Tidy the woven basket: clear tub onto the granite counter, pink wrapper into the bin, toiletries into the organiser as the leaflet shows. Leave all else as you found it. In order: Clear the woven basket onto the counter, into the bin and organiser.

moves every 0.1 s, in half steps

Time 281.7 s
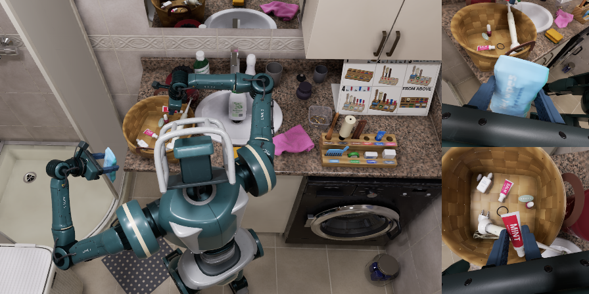C557 R445817499468594515503486599023e535770486 L393813434560562550564500423061e365828350

R517470490501532542500
R519470490501530542500
R519470490503530543500
R521470490503532541500e573508476
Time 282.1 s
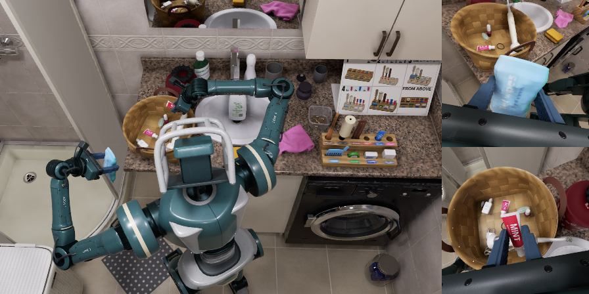C557 R449811497445579526530490595023e553773483 L393813434560562550564500423061e365828350

R521468490501532540500
R521468492501530542500
R517474494502524534500
R510486497500512518500
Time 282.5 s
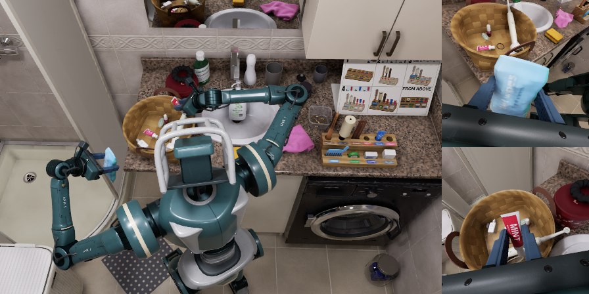C557 R453804495432562539549499587023e565776478 L394813434560562550564500423061e365828350

R502496498
hold
hold
hold
Re493528505
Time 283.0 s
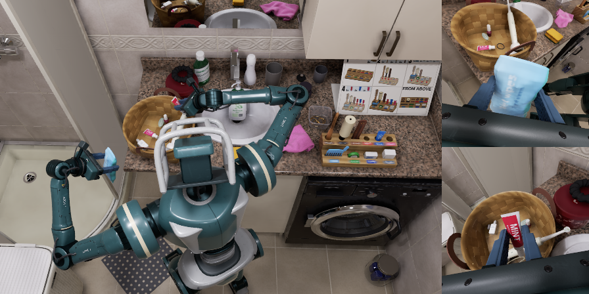C557 R453804495431562539549500587023e566776478 L393813434560562550564500423061e365828350

Re493544507
Re491546507
Re491544505 Le500500502
Re487546505
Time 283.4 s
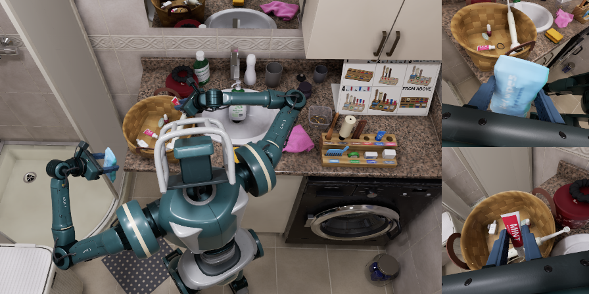C557 R453804495432562539549500587023e564786479 L393813434560562550564500423061e365828350

Re483550504
Re486548502
R500500502502500500500e480550502
Re480554500
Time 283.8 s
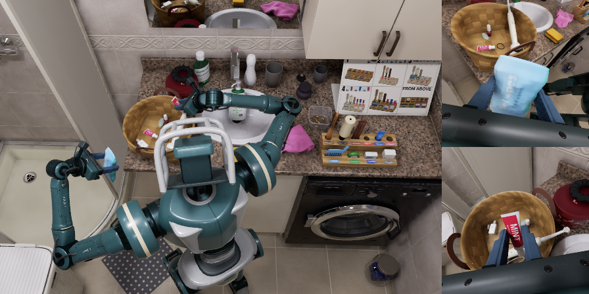C557 R453804495432562539549500587023e561796479 L393813434560562550564500423061e365828350

R500500500e474558499
Re468556498
Re466560496
Re466554494
